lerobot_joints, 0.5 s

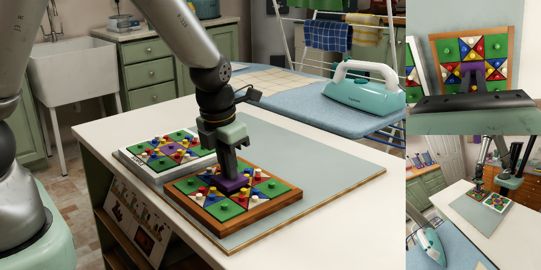R joints 45 26 37 125 -28 29 12, 465 -92 71, 14 0 -99, 0 -100 0, 12. Torso joints 540. Base. Camera 35 -686 473, 49 78 -40, 83 -56 -7
{"j1.pos": 45.2, "j2.pos": 25.7, "j3.pos": 37.0, "j4.pos": 125.1, "j5.pos": -28.4, "j6.pos": 28.7, "j7.pos": 12.1, "grip.pos": 11, "t1.pos": 540.0, "forward.pos": 0.0, "left.pos": 0.0, "turn_left.pos": 0.0}

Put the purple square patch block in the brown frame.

{"j1.pos": 42.3, "j2.pos": 27.8, "j3.pos": 33.6, "j4.pos": 125.5, "j5.pos": -31.1, "j6.pos": 25.9, "j7.pos": 14.8, "grip.pos": 0, "t1.pos": 540.1, "forward.pos": -0.1, "left.pos": -0.3, "turn_left.pos": 0.0}
